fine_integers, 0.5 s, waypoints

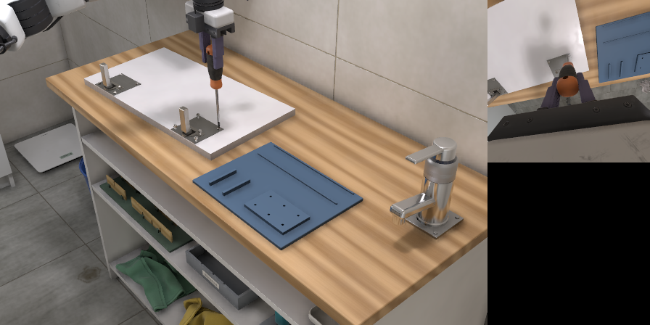R 826 238 198, 0 0 -100, 31 -95 0, 31. Camera 481 -943 778, 27 78 -57, 94 -35 -4
82631,23751,19838,-31009,-5002,-8,3120

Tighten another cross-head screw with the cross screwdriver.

82672,23979,20910,-25165,-18782,8,2170
